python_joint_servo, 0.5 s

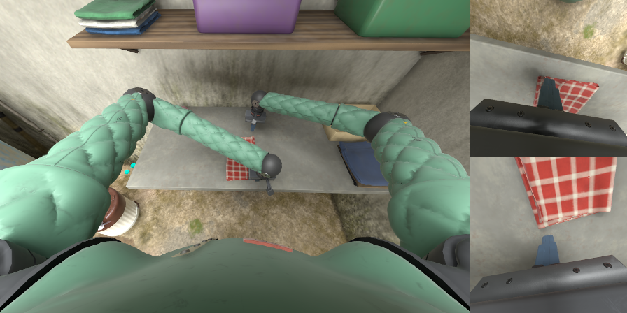R joints 67 34 -86 90 73 -76 57, 813 -106 880, 0 8 -100, 1 100 8, 0. L joints 75 13 -113 120 54 -86 115, 479 -108 879, 22 9 -97, -1 100 9, 0. Torso joints 822. Base. Head 0 55. Camera 138 -3 1570, 57 0 -82, 0 -100 0
right.servo_j([1.164, 0.590, -1.505, 1.565, 1.268, -1.332, 0.989])
right.gripper.move(0.000)
left.servo_j([1.315, 0.224, -1.966, 2.100, 0.936, -1.503, 2.009])
left.gripper.move(0.000)
torso.move(0.822)
base.move(0.000, 0.000, 0.000)
head.move(0.000, 0.960)

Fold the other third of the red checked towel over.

right.servo_j([1.159, 0.608, -1.538, 1.643, 1.200, -1.375, 1.069])
right.gripper.move(0.026)
head.move(0.003, 0.959)
